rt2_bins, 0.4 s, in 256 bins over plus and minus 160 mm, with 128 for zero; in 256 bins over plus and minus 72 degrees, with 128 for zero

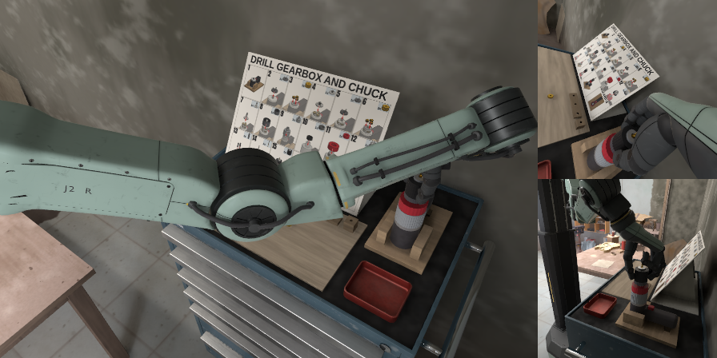R 714 -327 182, 0 0 -100, 72 70 0, 38, tips 22 26 149, 30 84 150, 8 84 150, -14 52 67. Base. Camera 130 -502 711, 53 52 -67, 67 -74 -5

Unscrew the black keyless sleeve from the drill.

0 128 128 128 128 127 117 149 128 123 127 128 132 128 128 132 128 128 126 133 128 128 128
